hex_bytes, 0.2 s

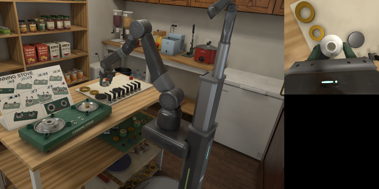R -237 628 1531, -21 93 30, 82 0 57, 67. Base. Camera 732, 3 42 91, 100 -7 0

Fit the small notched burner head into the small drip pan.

6966537258517F87667C1800800800
